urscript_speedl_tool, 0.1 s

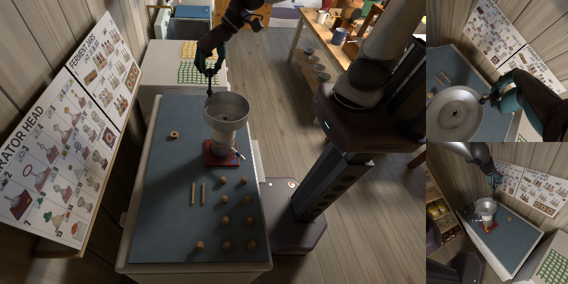R 5 387 618, -3 100 0, -95 -3 -31, 15, tips 14 29 124, 24 59 126, 7 60 125, -10 43 56, -22 42 51. Base. Camera 801, 3 77 64, 100 -4 0

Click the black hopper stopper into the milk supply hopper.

speedl(in_tool([0.082, -0.090, 0.075, 0.00, 0.00, 0.00]), a=5)
rq_move(253)
set_thumb([0.016, 0.002, -0.001])
set_index([0.000, 0.000, 0.000])
set_middle([0.000, 0.000, 0.000])
set_ring([0.000, 0.000, 0.000])
set_little([0.000, 0.000, 0.000])
set_base([0.000, 0.000, 0.00])
